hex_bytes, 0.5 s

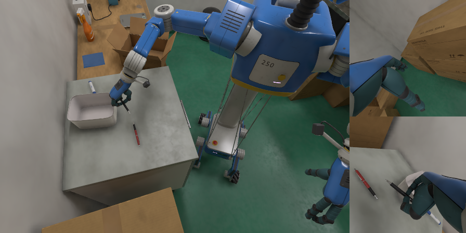R -216 722 496, 1 100 1, -85 1 -53, 0, tips 18 35 106, 19 55 108, 6 44 65. L 389 523 80, 0 100 0, 30 0 95, 96, tips 15 12 123, 21 -106 124, 4 -106 125. Base. Camera 1731, 3 86 51, 100 -4 0

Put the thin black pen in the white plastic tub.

537C926D07F17F6298FF3800800800800800800800800800800800800800800800000800800800800800800800800800800800800
